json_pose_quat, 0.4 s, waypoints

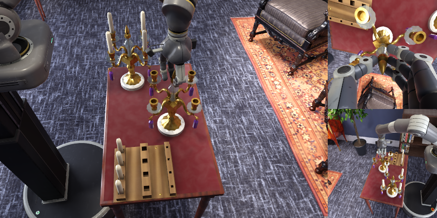R 583 -71 299, 0 0 -100, -12 99 0, 20, tips 0 -22 175, 30 18 177, 0 21 178, -30 16 177. Base. Camera 421 -699 917, 12 62 -78, 98 -17 2
{"arm": {"position": [0.583, -0.071, 0.299], "rotation": [0.001, -0.061, 0.998, -0.002], "gripper": 0.020, "thumb": [0.000, -0.022, 0.175], "index": [0.030, 0.018, 0.177], "middle": [0.000, 0.021, 0.178], "ring": [-0.030, 0.016, 0.177]}, "base": [0.000, 0.000, 0.000]}

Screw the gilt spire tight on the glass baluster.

{"arm": {"position": [0.583, -0.070, 0.299], "rotation": [0.003, 0.324, 0.946, 0.003], "gripper": 0.006, "thumb": [0.000, -0.018, 0.174], "index": [0.030, 0.019, 0.177], "middle": [0.000, 0.017, 0.177], "ring": [-0.030, 0.018, 0.177]}}
